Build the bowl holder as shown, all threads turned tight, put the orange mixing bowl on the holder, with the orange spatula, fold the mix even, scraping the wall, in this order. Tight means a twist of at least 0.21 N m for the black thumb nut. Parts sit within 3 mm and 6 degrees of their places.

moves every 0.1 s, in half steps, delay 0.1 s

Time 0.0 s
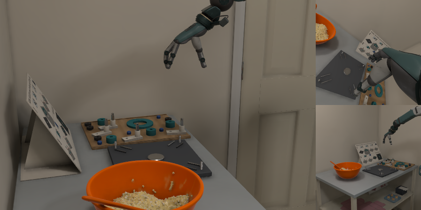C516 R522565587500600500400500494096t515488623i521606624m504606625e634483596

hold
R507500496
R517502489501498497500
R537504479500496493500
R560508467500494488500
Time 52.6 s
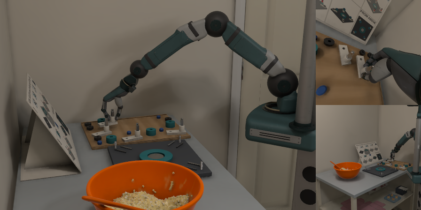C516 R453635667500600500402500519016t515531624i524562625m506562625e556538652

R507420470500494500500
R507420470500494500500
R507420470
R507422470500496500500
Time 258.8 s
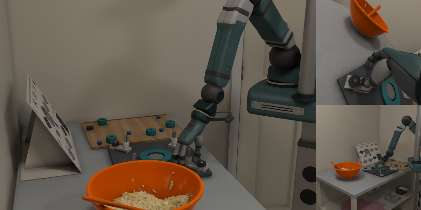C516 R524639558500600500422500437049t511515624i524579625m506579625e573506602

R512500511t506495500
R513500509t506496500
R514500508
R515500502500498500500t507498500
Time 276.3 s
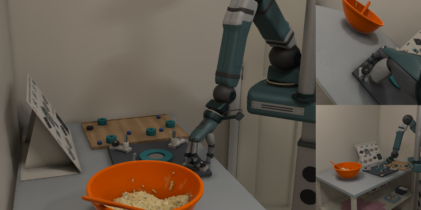C516 R535640562506599488414499450031t515524624i524570625m506570625e575504603

R502498499517470513500
R503498498518468514500
R503500498517468515500
R503500498515468517500
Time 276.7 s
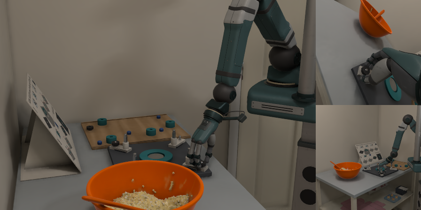C516 R535640562497600502427499431031t515524624i524570625m507570625e576504602

R505500497515470517500
R505500497513470518500
R506500499513470518500
R504500500513470518500
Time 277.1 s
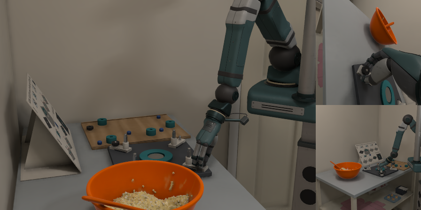C516 R535640562483598510445499417031t515524624i524570625m507569625e577504601

R504500500511476514500
Ri500499500
hold
hold
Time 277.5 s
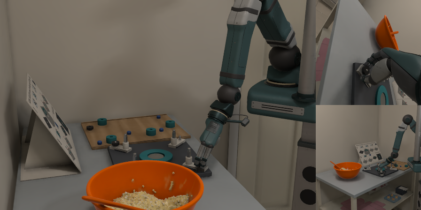C516 R535640562474596513456500410031t515524624i524570625m507570625e578504601

Rt501504500i500496500m500501500
hold
Ri500501500
Rt500503500
Rt500503500
R500500500
Rt500500501
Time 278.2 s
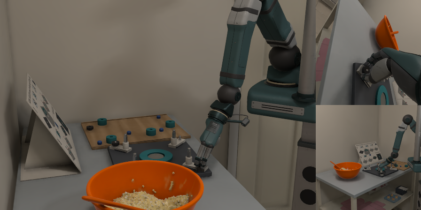C516 R535640562474596513456500410027t515529624i524570625m507571625e578504601

Rt501510497i499495499m500495498
Rt502520493i499490498m499490497
Rt501514495i499493498m499493498
R500500500496506498500t501515495i499493498m500492498
R497498499491518489500t502518494i499492498m500491497
R496498500489526483500t502520493i499491498
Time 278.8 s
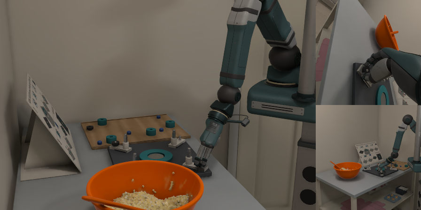C516 R535640562475596512455500411022t515531624i523568625m506569624e578504601

R496498500488530481500t503522492i499490498m500489497
R495498503487532482500t504525490i498489497m499488496
R495498503485532483500t506528488i498488496m499487495
R495498503485532483500t507530487i498487496m499486495
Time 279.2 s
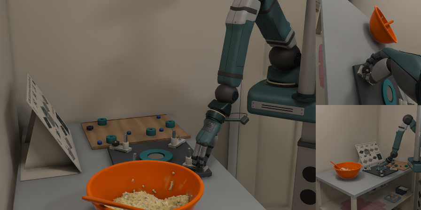C516 R535640561489599507438499422021t513531624i524566625m506569624e577504602

R495498503485532483500
R495498503483532485500
R496498505483532487500t508530487
R496498505481532488500
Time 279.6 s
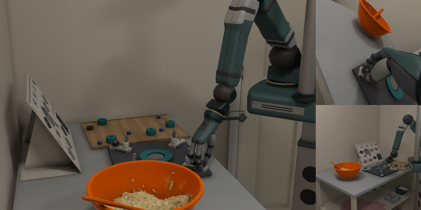C516 R535640561502600497422500438020t512532623i524566625m506568624e576504602

R496500505481532488500
R496500505485526491500
Rt511530487i497487495
hold
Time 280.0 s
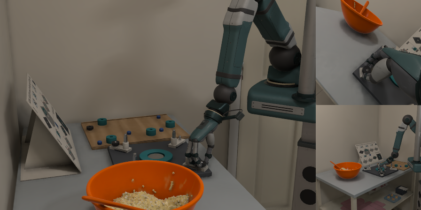C516 R535640561508598483410500456020t511532623i525566625m506569624e575505603

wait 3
Rt506516495i498493498m500493498
Rt499500500i500499500m500499500
Rt500498500i500502500m500502500
Rt500498500i500503500m500503500
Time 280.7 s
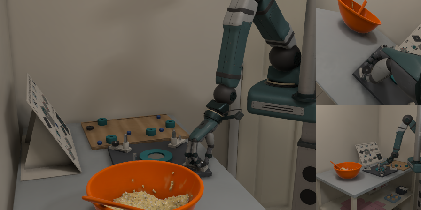C516 R535640561508598483410500457023t510530624i524567625m506569624e575505603

R499500503
Rm500501500
R500500500504494502500i500499500m500496500
R502500499511482507500i500498500
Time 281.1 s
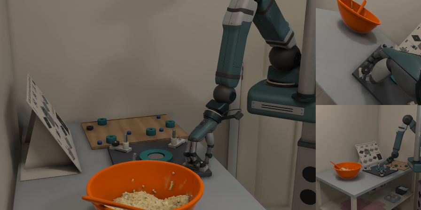C516 R535640562508598483410500457027t511529624i524570625m506571624e575505603

R502498499516472511500
R502498499517470513500
R503500498517468513500i500498500
R503500498518468514500
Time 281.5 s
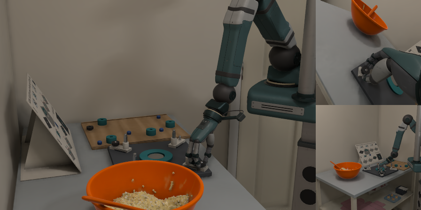C516 R535640562502600495420499441025t511529624i524569625m506568625e576504603

R503500498517468515500
R505500497515470517500i500497499
R505500497515470517500
R506500499515470517500i499497499
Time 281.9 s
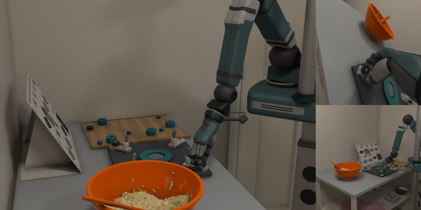C516 R535640562490599506435498424025t511528624i525568625m506568625e577504602

R506500499513470518500m500498499
R506500499513470518500t501500499m500498499
R506500499511476514500
R504500500505488508500
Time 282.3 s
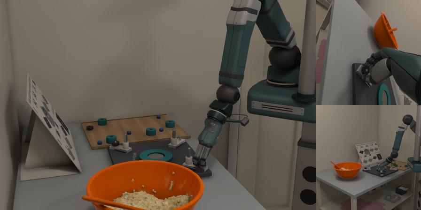C516 R535640562476596512454500411025t511528623i524568625m506568624e578504601

hold
R503500501500500500500t500501500
Rt504501502i500501501m501502501
Ri500502501
Rt504503500i499498500m500499500
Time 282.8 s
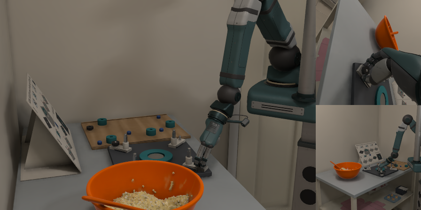C516 R535640561473596513457500410025t512528623i524568625m506568624e578504601

Rt503516495i499491498m500491498
Rt503527489i498485495m499485494
Rt503528488i498485495m499485494
R500498500497506495500t503530488i498483495m499484494
R498498501493518488500t503526490i498485496m500485495
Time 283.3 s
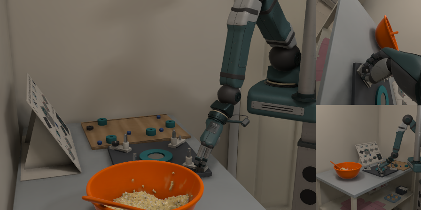C516 R535640562474596513456500410021t515531623i523567625m506567625e578504601

R497498502489528483500t501520493i499488497m500488496
R497498502488530481500
R495498503487532482500t503523491i498488496m499487495
R496498505485532483500t505527489i498487496m499485494
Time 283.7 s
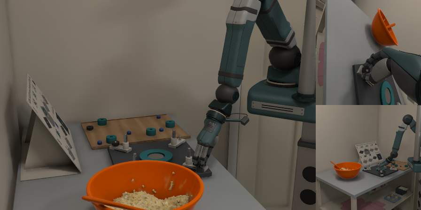C516 R535640561488599509440500420021t513530624i524565625m506568625e577504602

R496498505485532483500t506530487i497486495m499483493
R494498506483532485500t507529488
R495498508483534485500t508529488
R495500508482534486500t509529488i498487496
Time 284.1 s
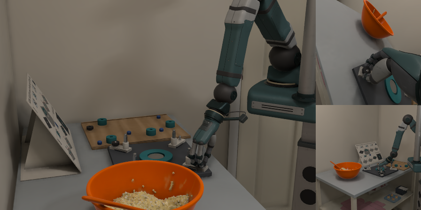C516 R535640561500600499424499435020t510531623i524564625m505568625e576504602

R497500507483532487500
R495498508481532488500
R495500508485526491500t512528488m500482493
R497500507492514495500
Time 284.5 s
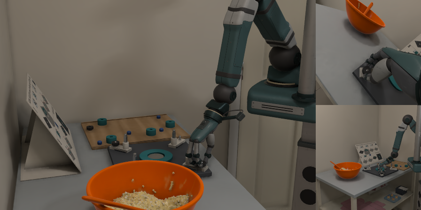C516 R535640561507599487412500452019t508532623i525564625m505568625e576504603

Rt514528488i496487495
hold
Rt515528489
hold
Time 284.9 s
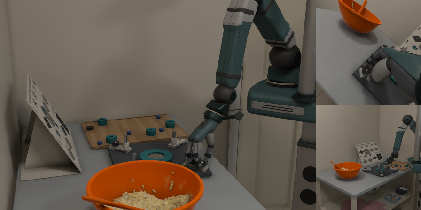C516 R535640561508598483410500456019t508532623i525564625m505568625e575505603

hold
Rt507515496i498493498m500491497
Rt499500500i500499500m500499500
Rt499498500i500502500m500502500
Rt499497500i500504500m500504500
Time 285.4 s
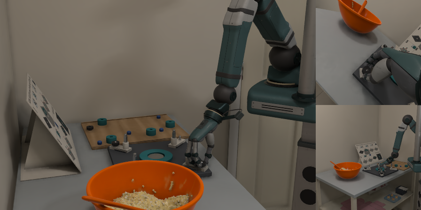C516 R535640561508598483410500456021t509531623i525565625m505568625e575505603

hold
hold
Rm500498500
Rm500496500
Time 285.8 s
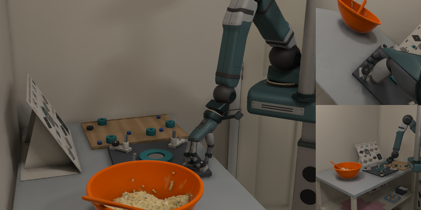C516 R535640562508598483410500457027t508529623i525569625m505572625e575505603

R500492500
R500482500
R500462500
R500442500
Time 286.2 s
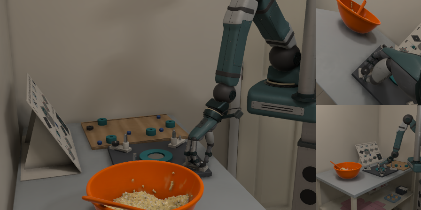C516 R535638562508598483410500457026t508528623i525569625m505569625e576503604

R495432508500502500500t503497500
R484436520500506500500t505496501i499500500m501501500
R465452534503510501500t505496501i499501500m501502500
R441474553503514501500t504497501
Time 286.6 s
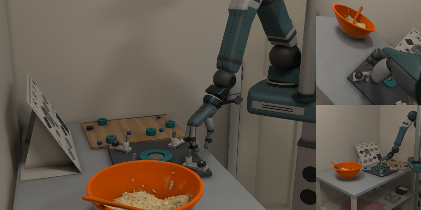C516 R534626563507598483409500459028t511526623i525569625m506568625e584495611

R428490569504518502500
R419498579504520502500
R417500582506520501500t501499500i500501500m500501500
R415502584506520501500
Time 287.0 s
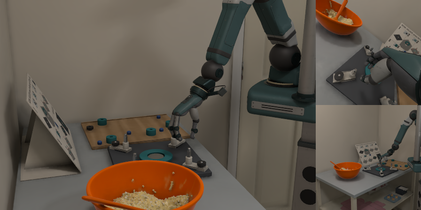C516 R520622576505599484405500470031t514524624i524570625m506570625e582494618

R414500585504518502500
R415500586506518501500t500499500
R415500586506516501500i500501500m500501500
R417500585506516501500
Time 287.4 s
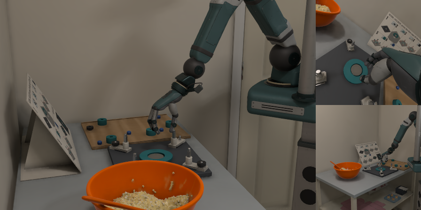C516 R503622592502599487401500483033t515523624i524571625m506571625e575497624

R417500585504516502500t500499500
R417500585504514502500
R417500585506512501500t500499500i500501500m500501500
R417500585506512501500
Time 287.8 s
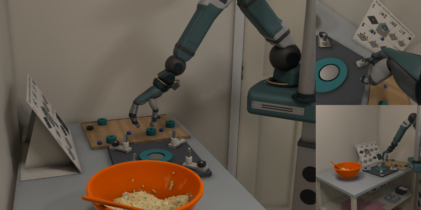C516 R485622609500599490400500494035t515522624i524572625m506572625e567501630

R418500584506510501500t500499500
R418500584506510501500
R417500582506510501500t500499500i500501500m500501500
R417500582506510501500
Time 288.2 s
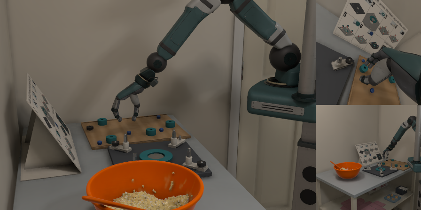C516 R468622625500600494400500502036t515521624i524572625m506573625e559507636

R419500581506508501500t500499500
R419500581506508501500
R419500581506506501500t500499500i500501500
R419500581504506500500
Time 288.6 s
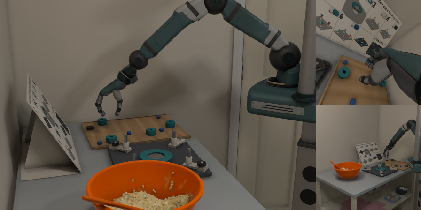C516 R451622642500600497400500508038t515521624i524573625m506574625e551517642

R426508574504506500500
R436520564
R449536551502504503500t501499500m500501500
R464550537
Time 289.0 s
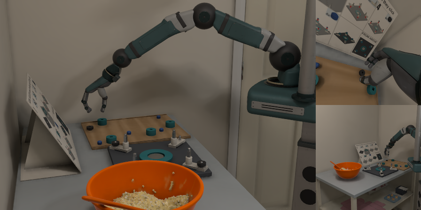C516 R435624657501600499401501512039t515520624i524574625m506574625e543532649

R477552524501502502500
R487542513
R494524506
R499510503
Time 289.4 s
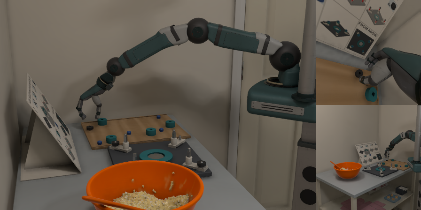C516 R429634663501600500401501514040t515519624i524574625m506574625e538545651

hold
R500500500
hold
hold
hold
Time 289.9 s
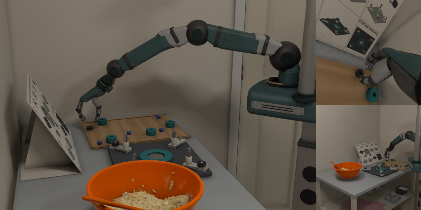C516 R429635663500600500401500514040t515519624i524574625m506574625e538546651

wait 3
R498500501
hold
R498500501
hold
hold
R500510500
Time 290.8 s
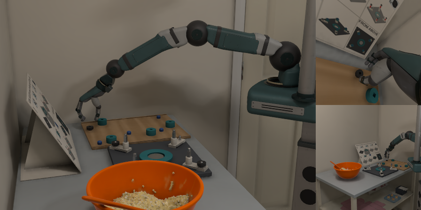C516 R429635663500600500401500514040t515519624i524574625m506574625e538547651

R500522500
R500534500
R498538501
R500534500
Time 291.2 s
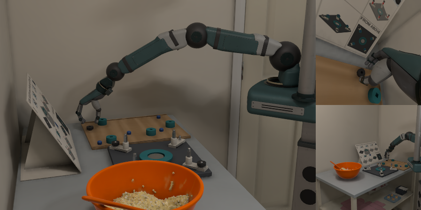C516 R429639663500600500401500514040t515519624i524574625m506575625e537549651

R500522500
R500510500
hold
hold
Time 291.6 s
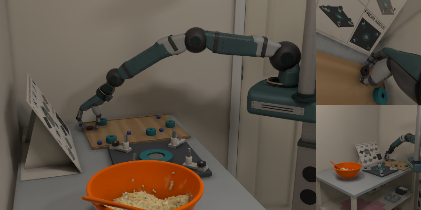C516 R429644663500600500401500514040t515519624i524574625m506575625e536553652

Rt500505500i500495500m500495500
hold
Ri500495500m500495500
Rt500504500i500495500m500495500
Ri500495500m500495500
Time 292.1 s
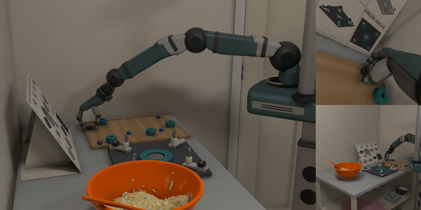C516 R429644663500600500401500514031t516524624i524570625m506570625e536553652

Rt500503500i500494500m500495500
Rt500504500i500497500m500495500
Rt500499500i499500500m500495500
Rt500501500i499498500m500499500
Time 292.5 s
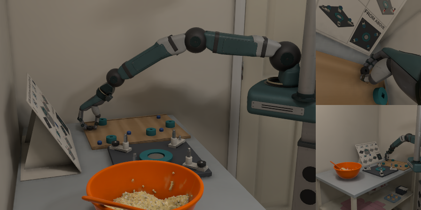C516 R429644663500600500401500514024t515525625i524565626m506564625e536553652

Rt500505499i499495499m500499499
Rt500508499
Rt500507499i500497499
Ri500497499m500498499
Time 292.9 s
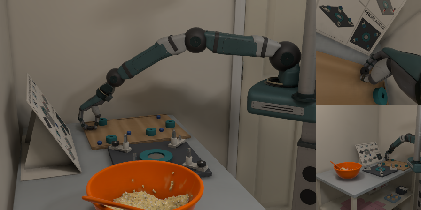C516 R429644663500600500401500514024t515525625i524564626m506564625e536553652

Ri499496499
hold
R500498500t501507498
R500488500
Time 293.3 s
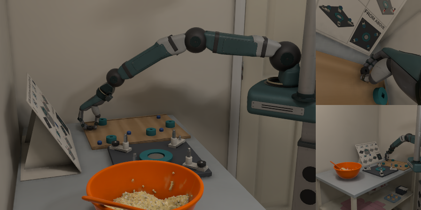C516 R429644663500600500401500514023t515526625i524565626m507564625e536553652

R502474499
R508456497
R521448492i500495499
R544458480500498500500
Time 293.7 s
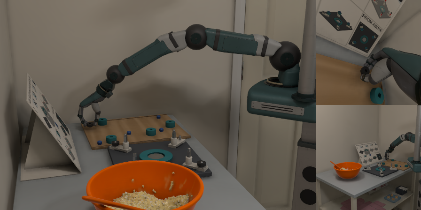C516 R429639663500600500401500514023t515526624i524565626m507564625e537549651

R571476467500496500500m500497499
R588492459500496500500t502508498
R596498457499494498500i499495498
R597500456501494497500
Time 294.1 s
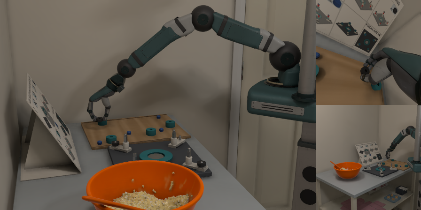C516 R442633657499600500401499512023t515526624i525565626m507564625e543530649

R597500456501494497500
R598500453499494498500
R598500453499494498500
R598502453499492498500
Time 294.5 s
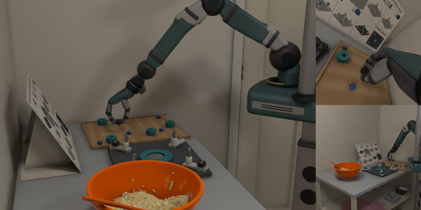C516 R462633648499600500400499507023t516526624i524565625m507564625e552516645

R596502454501492497500
R596500454501492497500
R596500454499490498500
R598500453499490498500
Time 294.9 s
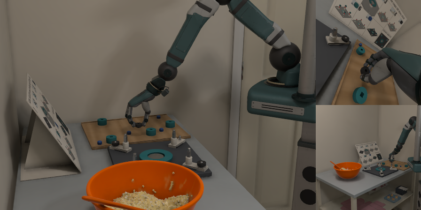C516 R483633639500600500400500501023t516526624i524565625m507564625e560507641

R598500453499490498500
R596500454499488498500
R593502453499488498500
R584502457499488498500
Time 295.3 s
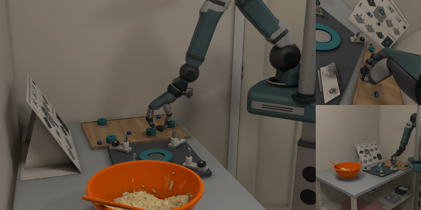C516 R503633629500600500400500494023t516526624i524565625m507564625e568500637

R570500465500488500500
R550500474
R532500483499496498500
R515502490
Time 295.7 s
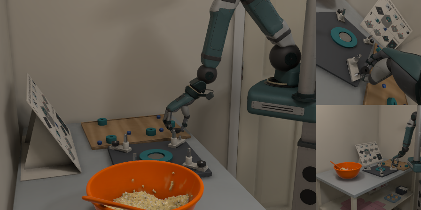C516 R518633623499600500401499486023t516526624i524565625m507564625e572497634

hold
hold
hold
hold
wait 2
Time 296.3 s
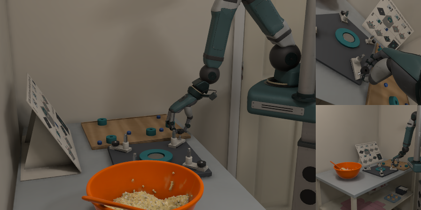C516 R520633621500600500401500486023t516526624i524565625m507564625e573496633

R500506500
R500512500
R500516500
R500516500
R500516500
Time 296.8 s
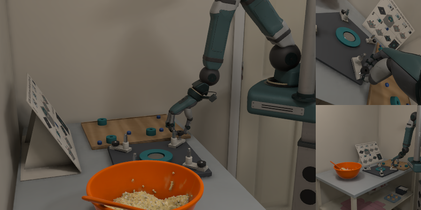C516 R520636621500600500401500486023t516526624i524565625m507564625e571498633

R500514500
R500508500
hold
hold
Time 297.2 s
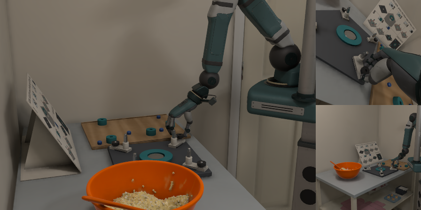C516 R520638621500600500401500486023t516526624i524565625m507564625e568500632

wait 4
Rt501516496i498490497m499493497
Rt502526491i497485495m499488495
Rt503532488i497482494m499485494
hold
Rt502517495i498491497m500493497
Rt500499500i500501500m500501500
Rt500497500i500503500m500503500
Rt500496500i500504500m500504500
